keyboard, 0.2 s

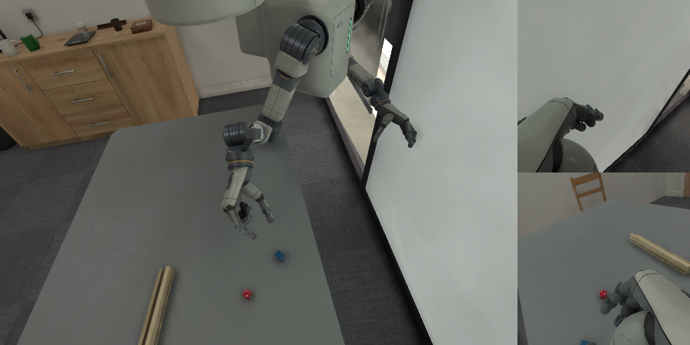R -62 515 323, 54 66 -52, -71 3 -70, 23, tips 15 20 125, 15 73 125, 7 43 74, -9 40 66, -21 39 59. L 399 675 737, -29 62 -73, -93 1 38, 96, tips 15 12 123, 21 -106 124, 4 -106 125, -13 -107 122, -28 -104 102. Camera 1365, -9 72 68, 99 13 0

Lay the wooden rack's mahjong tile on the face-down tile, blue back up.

esc
